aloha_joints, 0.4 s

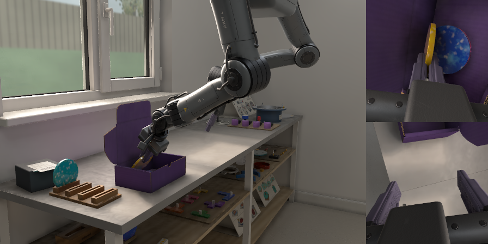R joints -28 36 -9 120 -43 -44 -18, 292 -210 187, 33 30 -89, 94 -1 34, 94. L joints -20 -4 -21 88 5 -31 -86, 379 28 91, 58 -27 -77, -79 1 -61, 7. Torso joints 627. Base. Camera -339 1051 430, 47 -86 -17, -88 -48 0
[-0.351, -0.076, -0.368, 1.541, 0.093, -0.536, -1.498, 0.08, -0.497, 0.626, -0.162, 2.096, -0.748, -0.763, -0.317, 1.00, 0.627, 0.000, 0.000, 0.000]

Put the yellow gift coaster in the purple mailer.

[-0.352, -0.075, -0.368, 1.543, 0.092, -0.537, -1.498, 0.47, -0.496, 0.626, -0.161, 2.096, -0.749, -0.763, -0.317, 1.00, 0.627, 0.000, 0.000, 0.000]
